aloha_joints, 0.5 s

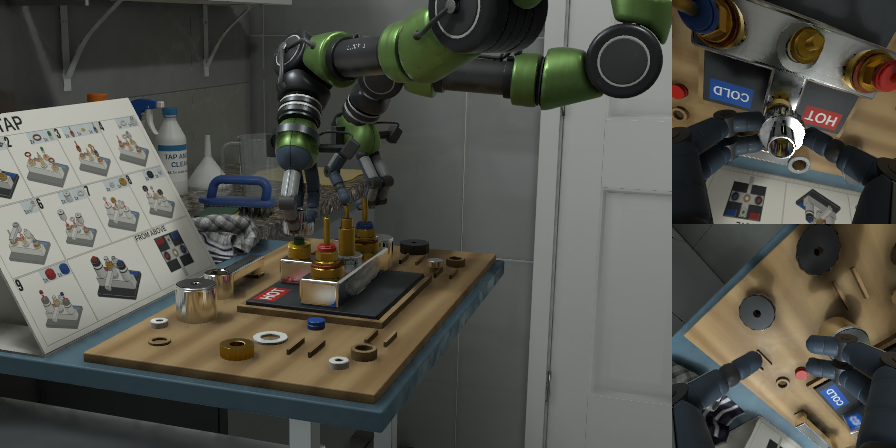R joints -3 4 90 -25 -62 -139, 548 -240 90, 0 0 -100, -84 53 1, 38, tips 0 -28 130, 12 27 131, -12 27 130. L joints -31 30 54 -31 -111 -52, 547 2 101, -1 1 -100, -19 98 1, 32, tips 0 25 129, 12 -25 130, -12 -25 130. Torso joints 821. Base. Camera 52 1174 379, 34 -92 -21, -94 -35 0
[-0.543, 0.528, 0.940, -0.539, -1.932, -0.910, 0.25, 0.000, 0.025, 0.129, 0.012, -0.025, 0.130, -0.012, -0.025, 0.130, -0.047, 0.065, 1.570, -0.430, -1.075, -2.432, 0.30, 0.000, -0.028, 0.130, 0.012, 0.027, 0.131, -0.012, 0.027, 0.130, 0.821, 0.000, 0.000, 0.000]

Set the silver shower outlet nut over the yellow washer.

[-0.545, 0.549, 0.900, -0.521, -1.928, -0.875, 0.14, 0.000, 0.021, 0.127, 0.012, -0.021, 0.129, -0.012, -0.022, 0.128, -0.050, 0.065, 1.569, -0.433, -1.076, -2.428, 0.30, 0.000, -0.029, 0.129, 0.012, 0.027, 0.130, -0.012, 0.026, 0.130, 0.821, 0.000, 0.000, 0.000]
